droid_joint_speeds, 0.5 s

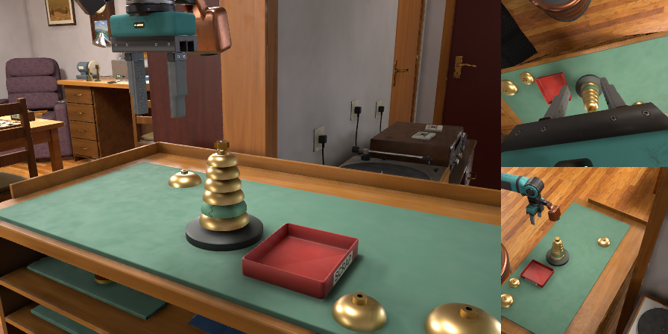R joints -5 -5 90 0 95 8, 595 48 257, 0 0 -100, 5 100 0, 57. Camera 137 -337 341, 85 45 -28, 47 -89 -1

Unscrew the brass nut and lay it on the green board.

[0.02, 0.11, -0.12, 0.00, 0.01, 0.67, 0.66]
